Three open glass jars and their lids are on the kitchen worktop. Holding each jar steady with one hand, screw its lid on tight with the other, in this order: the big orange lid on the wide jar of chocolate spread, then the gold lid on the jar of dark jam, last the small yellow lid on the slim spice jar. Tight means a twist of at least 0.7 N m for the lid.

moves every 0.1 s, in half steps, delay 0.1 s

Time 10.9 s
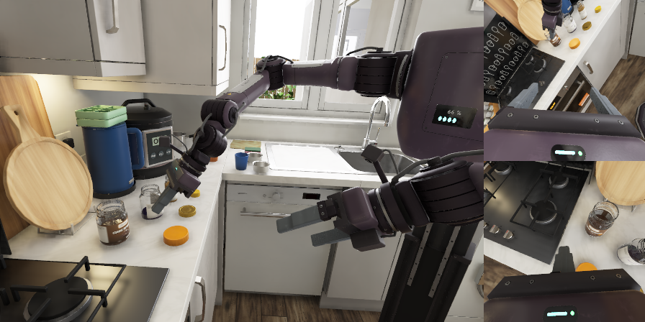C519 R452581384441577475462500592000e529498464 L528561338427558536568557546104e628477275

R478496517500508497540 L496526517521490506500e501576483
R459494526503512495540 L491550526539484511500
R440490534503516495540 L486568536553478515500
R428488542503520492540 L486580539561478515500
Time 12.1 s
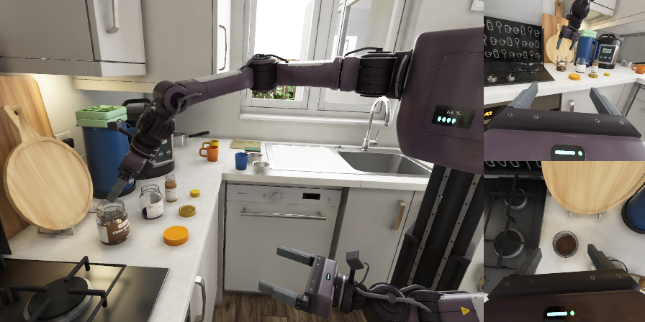C519 R422577402446584494489500599092e520498447 L521594356410500544544501590104e630544293

hold
hold
hold
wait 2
L506496500
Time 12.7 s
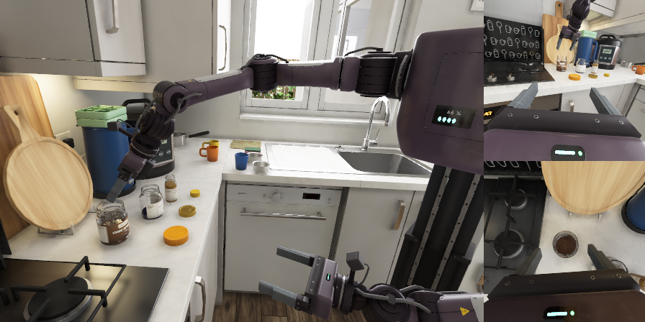C519 R422577402446584494489500599092e520499447 L521594356410500544544500590104e629544293

hold
hold
hold
R500508500
R496518501
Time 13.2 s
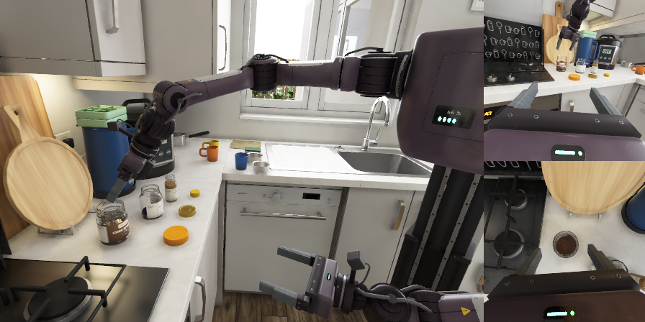C519 R422577402446584494489500599092e520499446 L521594356410500544544500590104e630544293

R487532501
R480538499
R480538499
R483530499501500502460
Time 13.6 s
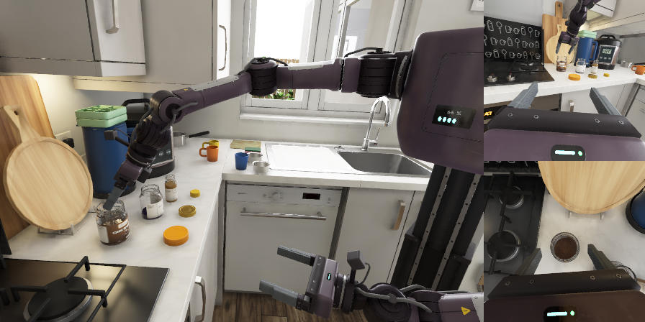C519 R418586402446584494489500599092e518503439 L521594356410500544544500590104e630544293

R492518499501500502460
R499508498500500500460
R503500500500500500460
R503498500498500501460
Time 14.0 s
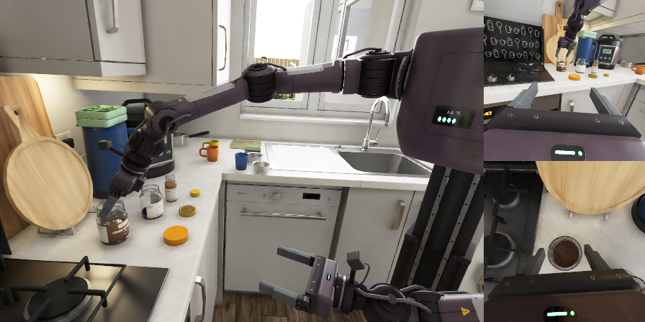C519 R415590402446584494489500599067e518505435 L521594356410500544544500590104e630544293

R504498499498500501490
R504498499500500500490
R504498499500500500490
hold
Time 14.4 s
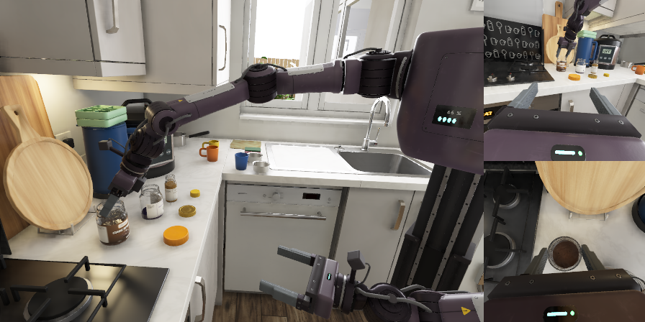C519 R415590402446584494489500599067e518505435 L521594356410500544544500590104e630544293

hold
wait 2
R507492499
R512484495500498500500
R528476489500494500500e503478519
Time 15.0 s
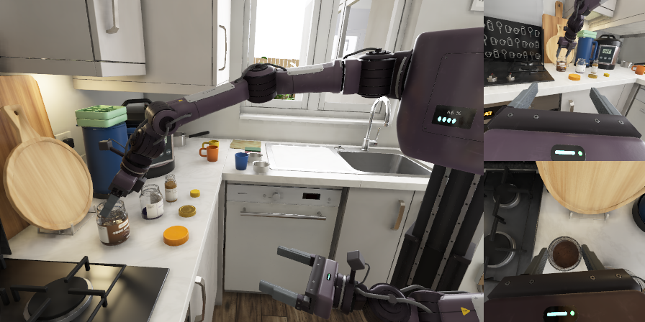C519 R416589401447584494488500599067e518504436 L521594356410500544544500590104e630544293

R549468481501492502500e507476539
R574466472500488503500e515482556
R589472462498482501500e518488554
R594476458499480498500e518490545
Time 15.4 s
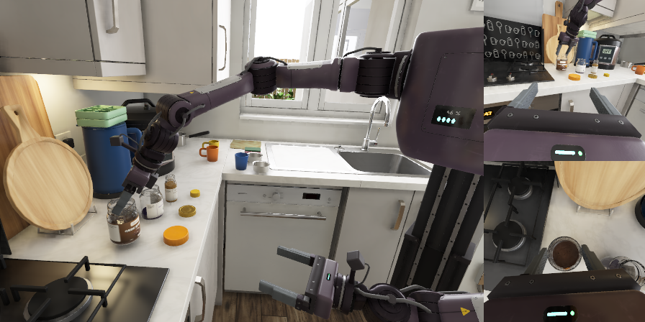C519 R430584395447584489479499598067e521499449 L521594356410500544544500590104e630544293

R594480458499480498500e519494540
R592486457500482500500e515494532
R595490457500482500500e514496528
R595492457500480500500e513498521
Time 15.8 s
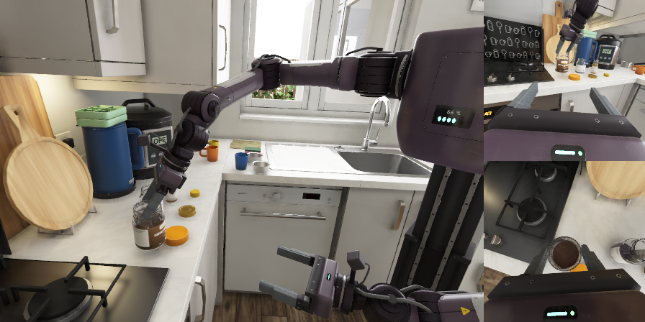C519 R450582386449584481465500594067e526498459 L521594356410500544544500590104e630544293

R595494457500480500500e509498513
R596496458500482500500
R595496460498482501500
R595496457498480501500
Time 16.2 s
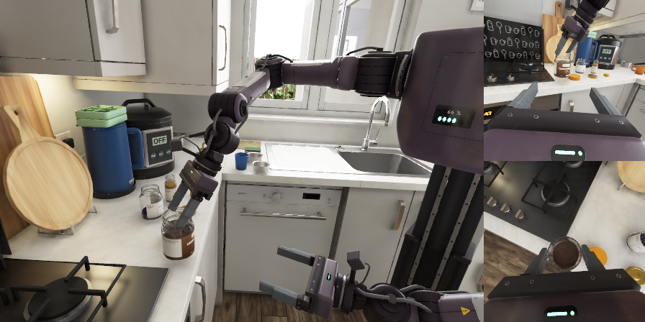C519 R471581377452584474451499587067e528498463 L521594356410500544544500590104e630544293

R595496457499480498500
R595496460499482498500
R595496460500482500500
R592496459500482500500
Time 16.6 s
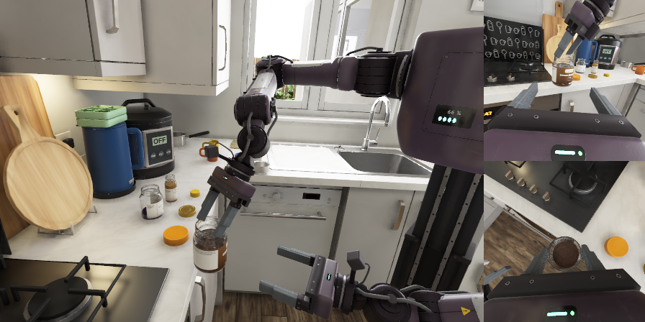C519 R492581367457584467439500579067e528498462 L521594356410500544544500590104e630544293

R585496463500482500500
R566496472500486500500
R544496483500492500500
R523496493
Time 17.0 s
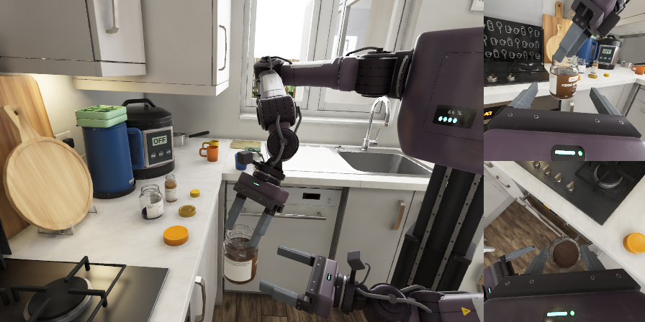C519 R506581361461584463431500573067e526499459 L521594356410500544544500590104e629544293

hold
hold
hold
hold
L493498504
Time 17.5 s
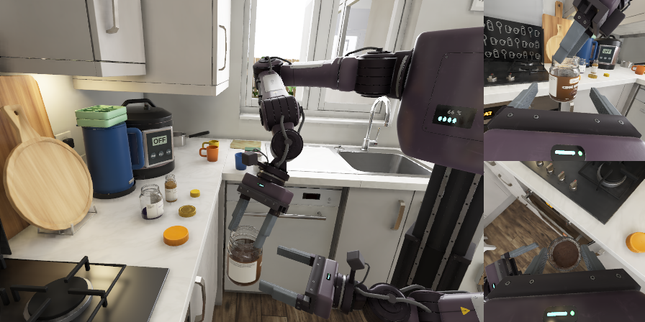C519 R507581361461584463431500573067e526499459 L521594356410500544544500590104e629544293

L478498511
L459498523
L446498529
L444500530
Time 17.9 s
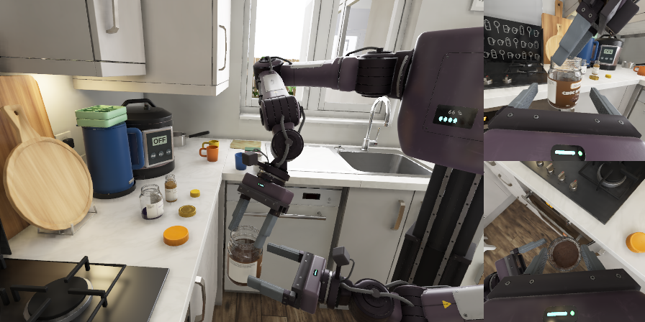C519 R507581361461584463431500573067e526499459 L512594360410500544544500590104e624546301

L450498525500498500460
L468498518500498500460
L484496509500500500460
L497496503500500500460
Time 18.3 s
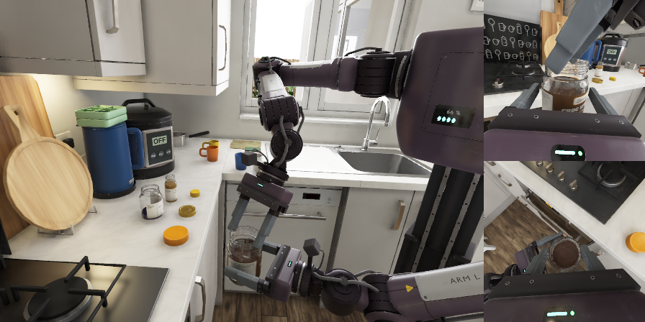C519 R507581361461584463431500573067e526499459 L503594365410500544544500590084e619547309

L503498500500500500460
L504498502500500500490
L504498502500500500490
L504498502500500500490
hold
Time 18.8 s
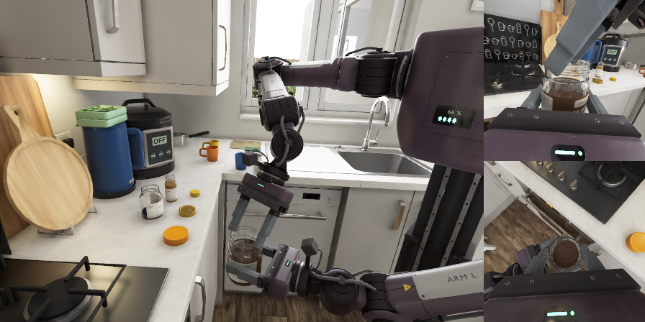C519 R507581361461584463431500572067e526499459 L503594365410500544544500590075e619547310

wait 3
R503496497498500501526
hold
R503496500
Re499490496 L504496502
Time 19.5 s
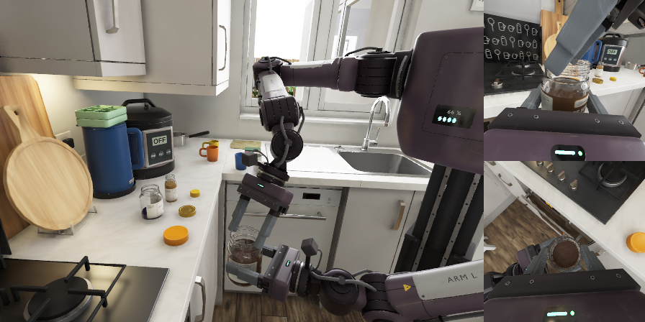C519 R507582361461584463431500572067e526499459 L503595364410500544544500590075e619547310

hold
hold
hold
hold
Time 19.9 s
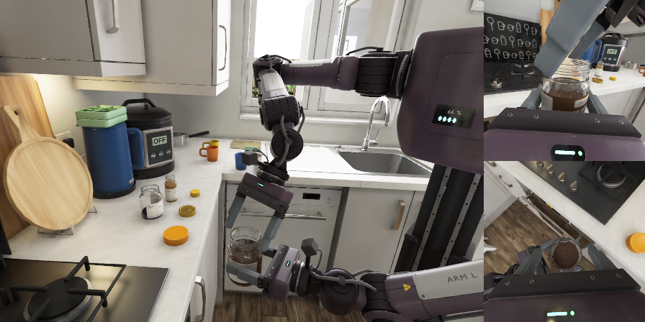C519 R507581361461584462431500572093e526498459 L503595365410500544544500590075e619547310

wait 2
R510488505
R515474511500500500505
R511464522502502499500
R502464533502506493500
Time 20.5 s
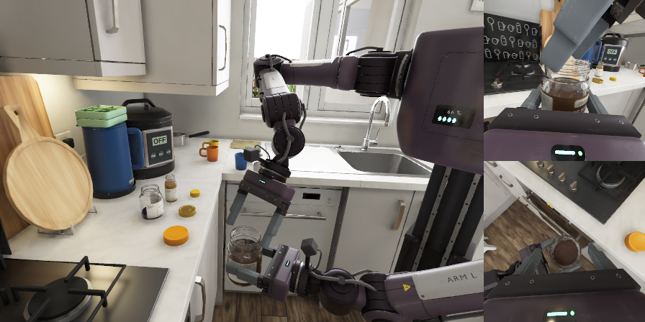C519 R508578363461584463431500573093e528497462 L503595364410500544544500590075e619547310

R477478544504512486500
R451498553505516482500
R431514558507520478500
R422520560509524476500
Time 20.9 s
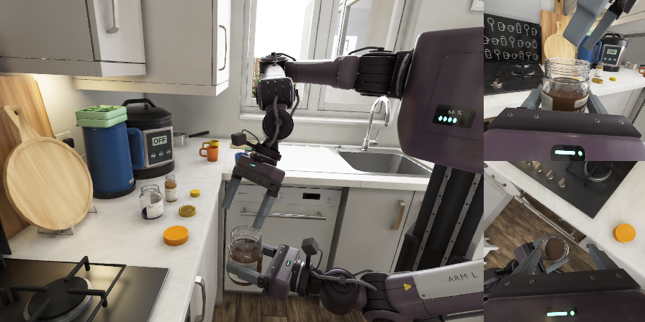C519 R500575373467589469439505579098e532496467 L503595365410500544544500590075e619547310

R421522561509526476500
R422524560509526476500
R424528559510526478500
R428536558511526479500
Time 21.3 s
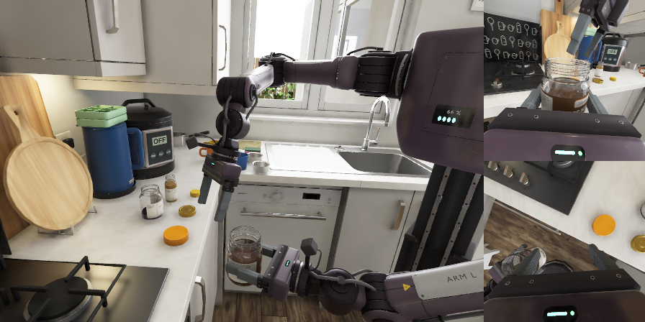C519 R481581387480596480458510590098e529497463 L503595365410500544544500590075e619547310

R434550552513526481500
R441562549514526483500e459510429
R448566543514524485500
R452560539512522487500
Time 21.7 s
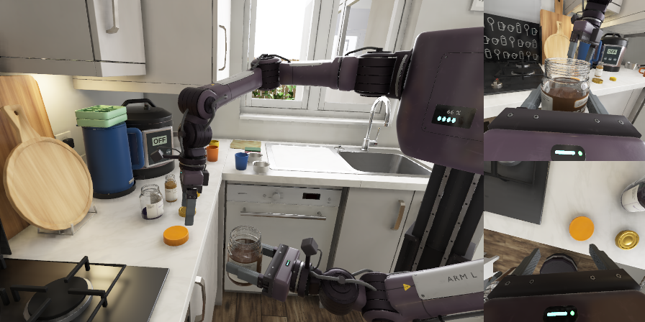C519 R466594398493599493478506597098e521499449 L503595365410500544544500590075e619547309

R467546529509518489500
R480528520509512495500
R492512512504506499500
hold
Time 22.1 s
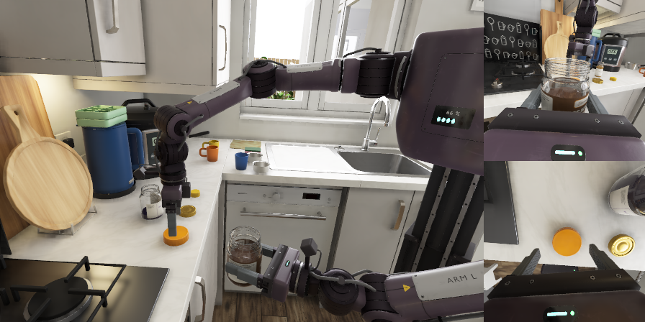C519 R459603403500600500489500599098e518503439 L503595364410500544544500590075e619547309

hold
hold
hold
hold
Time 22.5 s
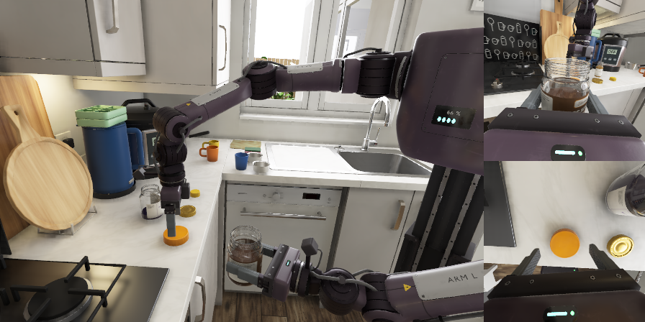C519 R459603404500600500490500599098e518503439 L503595365410500544544500590075e619547309

hold
R507512502
R508528503
R507540502
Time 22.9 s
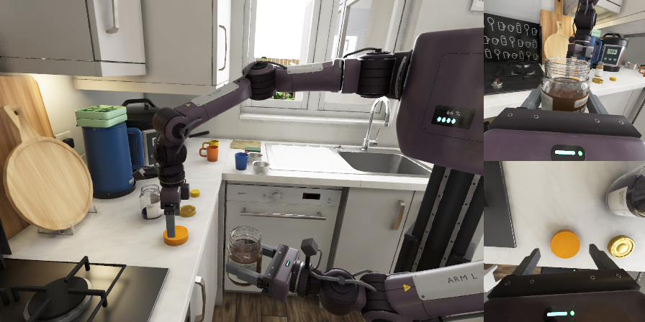C519 R459606404500600500490500599098e518504438 L503595365410500544544500590075e619547309

R506544500500500500460
R506534500500500500460
R506518500501500502460
hold
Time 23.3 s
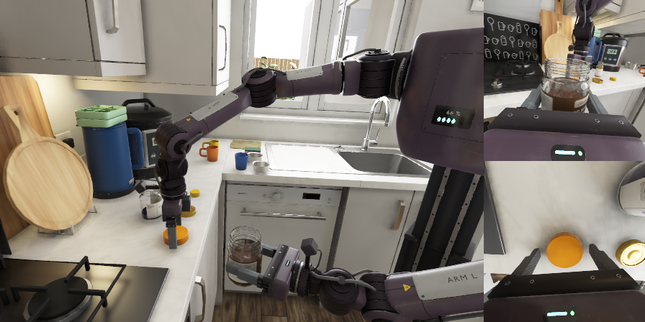C519 R459615404500600500490500599098e518508435 L503595364410500544544500590075e619547309

R506498500
R504498502500500500460
R506498500500500500460
R506498500500500500490
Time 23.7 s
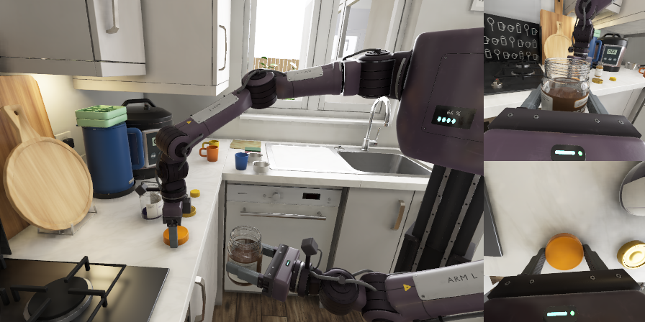C519 R459615404500600500490500599072e518508435 L503595364410500544544500590075e619547309

R504498499500500500490
R503498500500500500490
hold
hold
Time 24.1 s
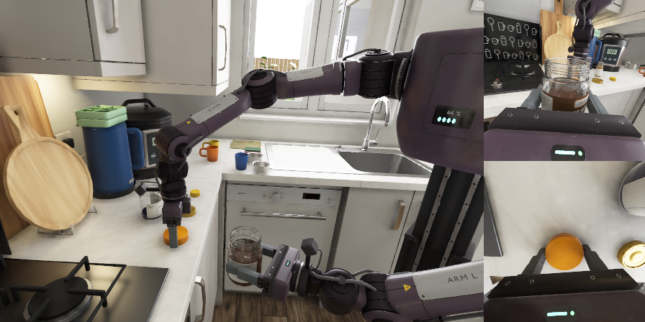C519 R459615404500600500490500599072e518509434 L503595364410500544544500590075e619547309

R506498500
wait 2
R506486500
R507472499500496500500
R515450492500480500500
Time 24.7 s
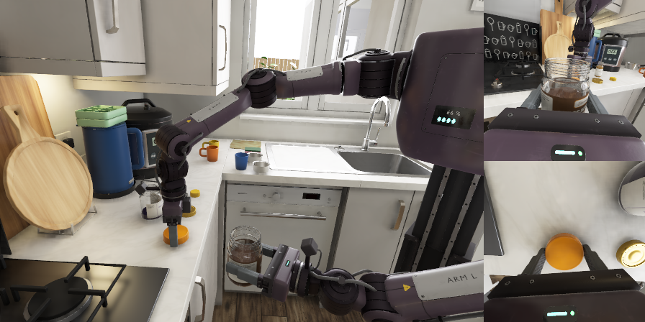C519 R459612404500600500488500599072e518507436 L503595365410500544544500590075e619547309

R527430482500460500500
R539418471500438500500
R546412465500420500500
R549408459500410497500
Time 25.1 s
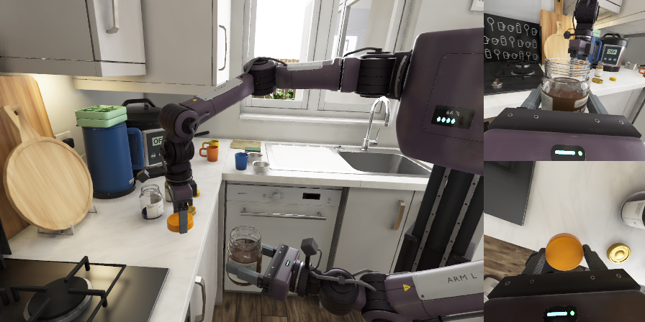C519 R466595398499600500445499584072e519498444 L503595365410500544544500590075e619547309

R551408458500408497500e503462503
R553412454502406499500e501452502
R557420453502408499500e501448492
R566442445502408499500e498456483
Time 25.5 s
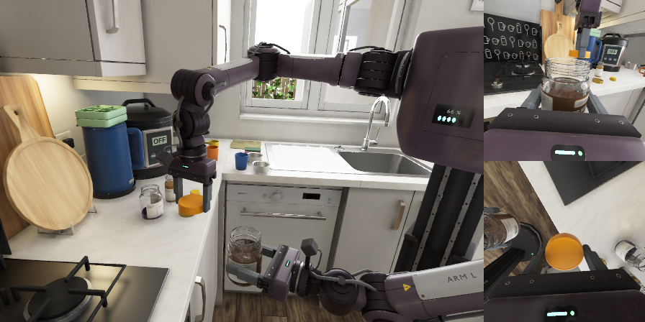C519 R478576388499600500404499527072e520488446 L503595365410500544544500590075e619547310

R574464438500408500500e496472477
R581482432500406500500e492480467
R584494429502408499500
R583498430502412499500
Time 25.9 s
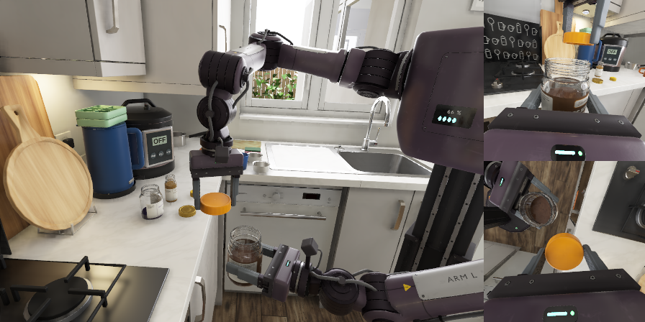C519 R495572373499600500410499456072e519483440 L503595365410500544544500590075e619547310

R578498434499418498500
R560498450499438498500
R539498471500460500500
R521498487500480500500
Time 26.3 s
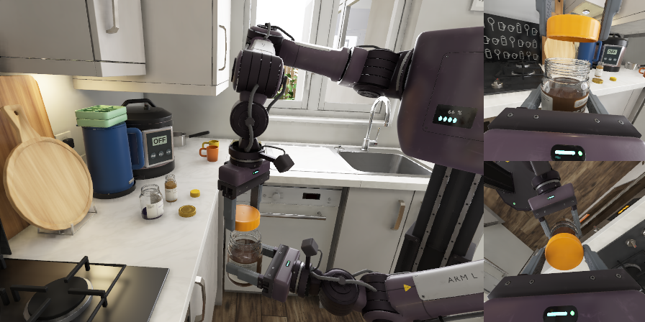C519 R507572362499600500442500419072e518481432 L503595364410500544544500590075e619547310

hold
hold
hold
R504498499
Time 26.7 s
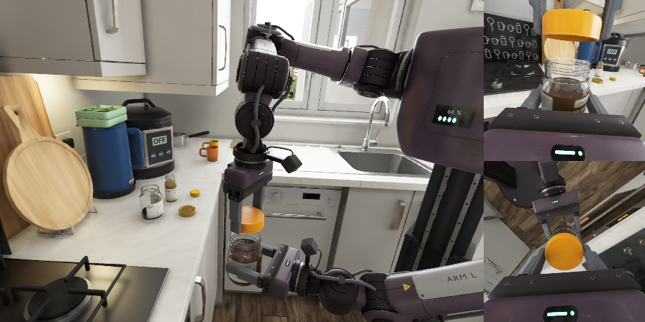C519 R508572362500600500444500417072e518481432 L503595365410500544544500590075e619547310

hold
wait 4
R503498500
hold
hold
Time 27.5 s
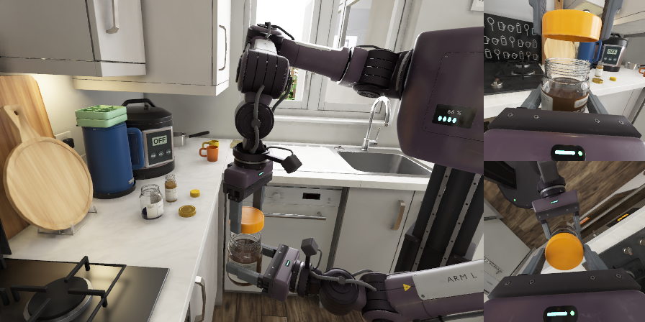C519 R508572362500600500443500418072e518481431 L503595365410500544544500590075e619547310

R503512500
R503524500
R503528500 L503496500
R503526500
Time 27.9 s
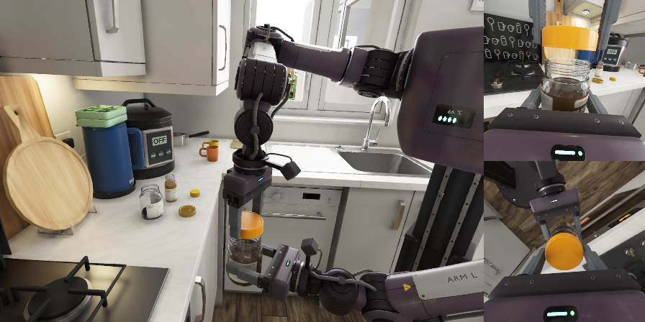C519 R508577362500600500443500418072e517483431 L503595365410500544544500590075e619547310

R503520500
R504512502
R506504500
hold
